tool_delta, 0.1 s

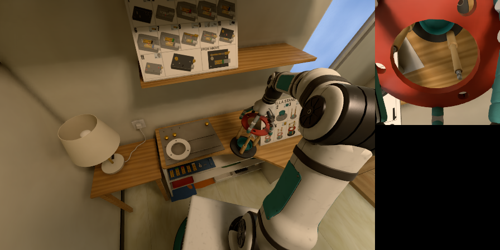R 385 559 510, 0 100 0, -49 0 87, 154, tips 0 -93 145, 86 -27 146, 48 67 147, -47 65 147, -82 -26 147. Camera 817, 0 75 66, 100 0 0

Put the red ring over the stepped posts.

R500500506500500500485t500517505i477505506m484480503r515481503l522507505
